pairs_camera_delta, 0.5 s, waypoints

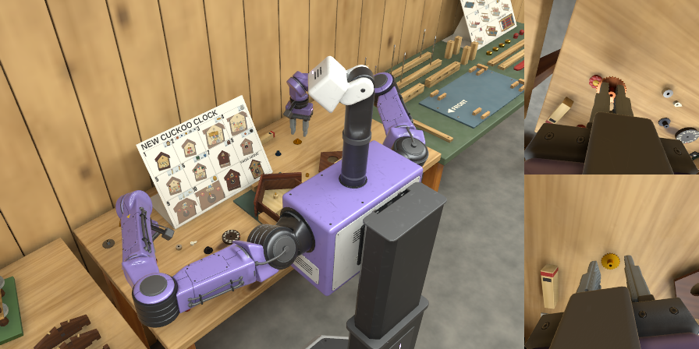R 144 -167 1956, 5 76 64, 93 19 -30, 38. L -329 245 1466, 4 77 64, 49 -57 65, 11. Base. Camera 2031, -5 -77 -64

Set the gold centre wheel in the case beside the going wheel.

R: position x=+0 y=+0 z=+0 | L: position x=+191 y=-103 z=+24 rotation rx=+0.6 ry=+12.1 rz=+9.7 grip=-11 | base forward=+0 left=+0 turn_left=+0.0
